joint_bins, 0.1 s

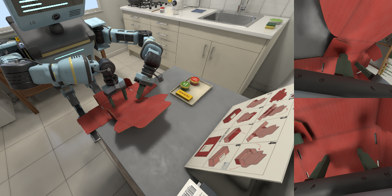R joints 135 1 -104 78 94 -76 75, 552 56 16, 17 1 -99, 3 -100 0, 74. L joints 118 42 -84 83 115 -62 37, 614 142 36, 8 -64 -76, 2 -76 65, 0. Torso joints 302. Base. Camera 1047 -163 532, -55 46 -70, 68 73 -5

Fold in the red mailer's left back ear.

128 128 128 128 128 128 128 174 132 135 127 128 136 121 121 0 128 128 128 128
